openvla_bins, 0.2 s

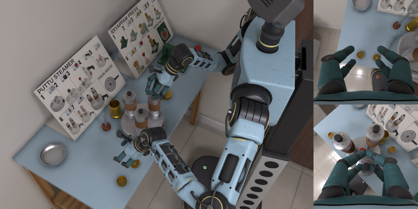R -21 -52 1331, -55 62 56, -25 -76 60, 0, tips 19 -6 131, 19 7 131, -19 17 131, -19 -15 131. L -125 187 1202, -52 36 78, 36 -73 58, 50, tips 19 33 131, 19 -33 131, -19 -33 131, -19 33 131. Base. Camera 2022, 0 -62 -79

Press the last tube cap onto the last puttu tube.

128 128 128 128 128 128 0 128 128 128 128 128 128 128 128 128 128 128 128 128 128 128 128 128 128 116 128 128 128 128 128 128 128 128 128 128 128 128 128 128 128
